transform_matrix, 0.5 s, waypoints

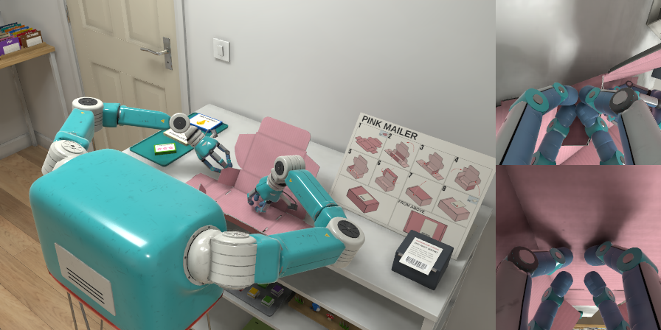R 477 -27 20, 0 51 -86, -73 59 35, 19, tips 0 -16 123, 16 0 123, 0 17 123, -16 0 123. L 525 136 61, 22 -74 -64, 81 -23 55, 8, tips 0 11 124, 10 0 123, 0 -10 124, -6 0 121. Base. Camera -483 -709 968, 66 50 -56, 61 -80 1
right matrix: -0.687 -0.727 0.002 0.477 -0.625 0.592 0.509 -0.027 -0.371 0.349 -0.861 0.020; gripper: 0.019; thumb: 0.000 -0.016 0.123; index: 0.016 0.000 0.123; middle: 0.000 0.017 0.123; ring: -0.016 0.000 0.123
left matrix: 0.547 0.807 0.223 0.525 0.636 -0.227 -0.738 0.136 -0.545 0.545 -0.637 0.061; gripper: 0.008; thumb: 0.000 0.011 0.124; index: 0.010 0.000 0.123; middle: 0.000 -0.010 0.124; ring: -0.006 0.000 0.121
base: 0.000 0.000 0.000

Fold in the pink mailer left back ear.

right matrix: -0.691 -0.723 -0.006 0.476 -0.627 0.595 0.502 -0.028 -0.360 0.351 -0.865 0.010; gripper: 0.028; thumb: 0.000 -0.024 0.126; index: 0.030 0.000 0.127
left matrix: 0.491 0.835 0.247 0.515 0.705 -0.215 -0.675 0.087 -0.511 0.506 -0.695 0.062; gripper: 0.005; thumb: 0.000 0.010 0.123; middle: 0.000 -0.010 0.123; ring: -0.016 0.000 0.125
